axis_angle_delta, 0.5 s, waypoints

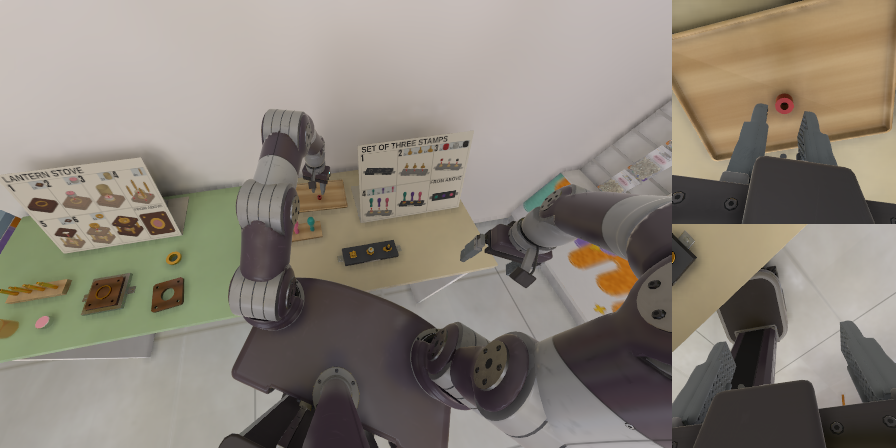R 303 -255 276, 1 0 -100, 0 -100 0, 94. L 530 282 60, 1 -1 -100, 6 -100 1, 29. Base. Camera 6 23 782, 47 17 -87, 33 -94 0

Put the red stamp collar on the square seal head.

right position: 0.0 0.0 0.0
left position: 0.1 -0.1 -4.3; rotation: 0.87 -0.50 0.01 0.6
base: 0.0 0.0 0.0
